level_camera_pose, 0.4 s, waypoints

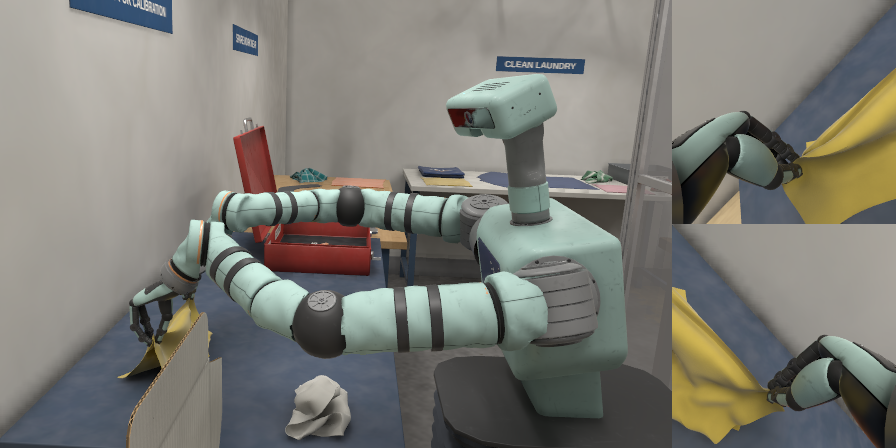R -294 436 1182, 0 100 0, -100 0 3, 0, tips 11 30 105, 18 38 104, 3 39 105. L -304 443 982, -1 100 0, 100 1 -3, 0, tips 13 -30 104, 18 -41 105, 3 -41 106. Base. Camera 528, 1 23 97, 100 -4 0
R426609546500600500400500503000t500500500i500500500m500500500 L424611495499600500600501497000t500500500i500500500m500500500 B500500500

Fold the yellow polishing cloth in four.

R428601546500600500400500503000t502514496i499496498m500497498 L426602495500600500600500496000t500490496i499507497m501504498
